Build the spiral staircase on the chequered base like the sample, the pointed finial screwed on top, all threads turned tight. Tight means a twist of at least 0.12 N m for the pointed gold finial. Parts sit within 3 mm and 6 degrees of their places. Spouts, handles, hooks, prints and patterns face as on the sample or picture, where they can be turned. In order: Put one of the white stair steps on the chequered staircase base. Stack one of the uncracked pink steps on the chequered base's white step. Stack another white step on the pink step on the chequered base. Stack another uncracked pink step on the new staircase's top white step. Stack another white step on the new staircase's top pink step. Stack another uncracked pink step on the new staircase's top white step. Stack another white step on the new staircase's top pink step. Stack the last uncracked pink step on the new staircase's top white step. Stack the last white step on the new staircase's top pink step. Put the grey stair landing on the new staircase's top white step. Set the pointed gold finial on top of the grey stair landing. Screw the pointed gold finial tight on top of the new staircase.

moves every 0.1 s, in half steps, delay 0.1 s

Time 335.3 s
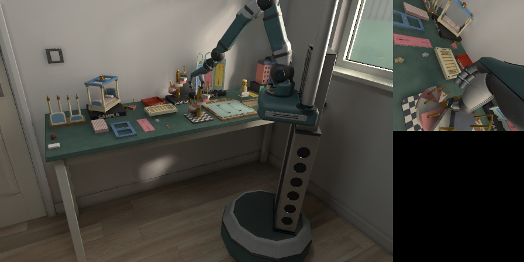C527 R510621630500600500411500546035t515523624i521573625m504574625e587501594

R504500528
R481500518
R474502504500498498500
R475500494500496500500t500501500
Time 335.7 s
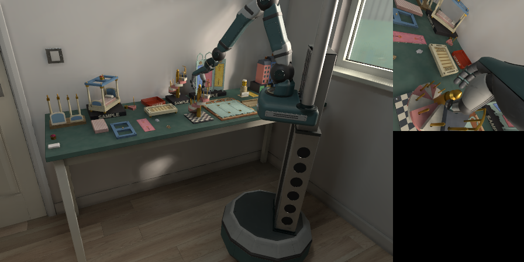C527 R510621635500600500413500549041t514518624i521573625m504574625e587501596

R470500497500496500500t501505500
R463500500500496500500t502508500
R472500487502494502500t500511500
R492500472501492502500t498512499
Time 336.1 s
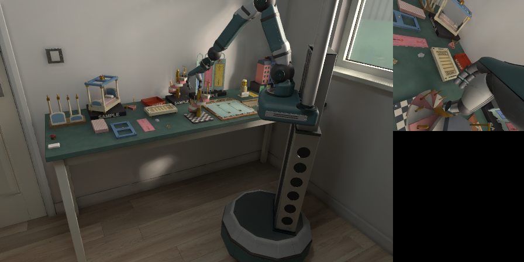C527 R504621634500600500412500547042t517516625i521573625m504574625e584503596

R525498473500496500500t499504499
R546500488500504500500t499499500
R546500515500508500500
R532500530500510500500t500497500
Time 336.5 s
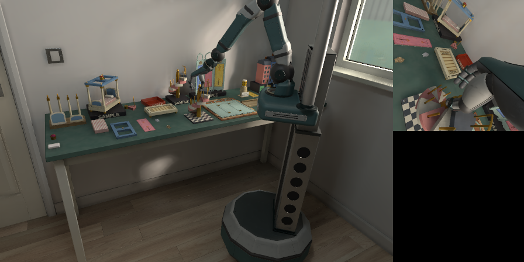C527 R510621630500600500411500546036t515523624i521573625m504574625e587501594

R504500528
R481500518t500499500
R474500504500498500500
R475500494500496500500
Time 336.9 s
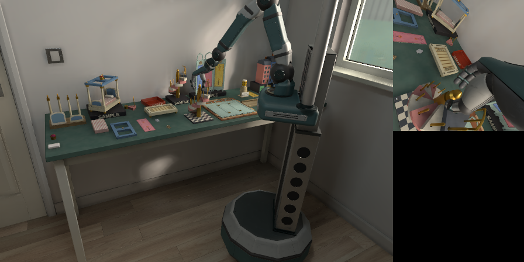C527 R510621635500600500413500549041t515518624i521573625m504574625e587501596

R470500497500496500500t501505500
R463502500500496500500t501508499
R472500487500494500500t500511499
R494500472500492500500t497511499
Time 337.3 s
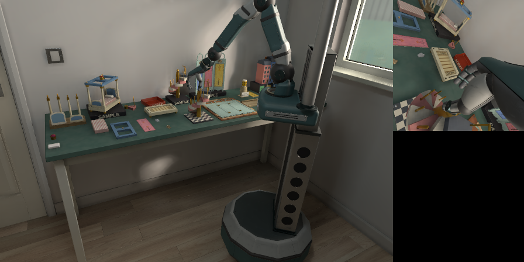C527 R504621634500600500412500547042t517517625i521573625m504574625e584503596

R525498473500496502500t499504499
R545498490500504502500t499499500
R546500515500508500500t500497500
R532500530500510500500
